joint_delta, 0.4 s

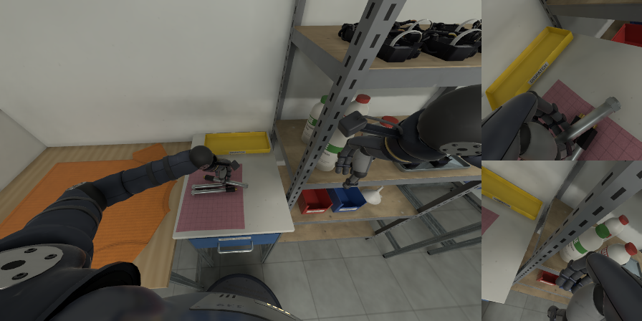R joints 91 55 -65 137 -100 102 -104, 396 -179 322, -14 0 -99, 99 1 -14, 31, tips 15 24 124, 21 70 125, 4 70 125, -12 71 122, -28 72 109. L joints 42 46 -59 113 40 -74 54, 494 158 66, -16 -9 -98, -98 11 15, 14, tips 16 -30 124, 22 -59 126, 4 -59 125, -13 -58 121, -28 -56 109. Torso joints 783. Base. Camera 127 16 632, 65 13 -75, 20 -98 0

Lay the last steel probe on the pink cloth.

R500500500500500500500499t500500500i500500500r500500500l500500500 L495519527478503422591486t499484495i499510497m500503499r500502499l500500500 B500500500
